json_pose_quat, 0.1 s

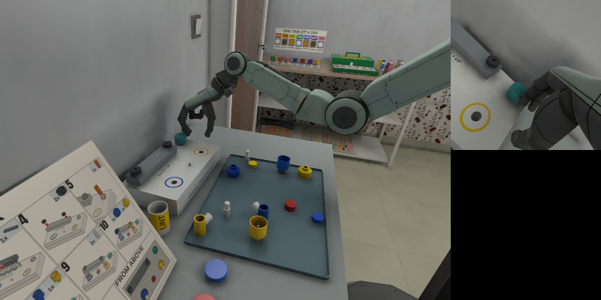R 773 -248 893, 1 0 -100, 100 -2 1, 48, tips 19 22 149, 29 89 150, 8 90 150, -13 49 79. Base. Camera 580 573 1291, 10 -87 -49, -99 -14 4
{"arm": {"position": [0.773, -0.248, 0.893], "rotation": [0.005, 0.714, 0.700, 0.002], "gripper": 0.048, "thumb": [0.019, 0.022, 0.149], "index": [0.029, 0.089, 0.150], "middle": [0.008, 0.090, 0.150], "ring": [-0.013, 0.049, 0.079]}, "base": [0.000, 0.000, 0.000]}

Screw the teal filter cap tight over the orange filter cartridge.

{"arm": {"position": [0.765, -0.218, 0.891], "rotation": [0.002, 0.711, 0.703, 0.000], "index": [0.030, 0.087, 0.150], "ring": [-0.013, 0.048, 0.079]}, "base": [0.000, 0.000, 0.001]}
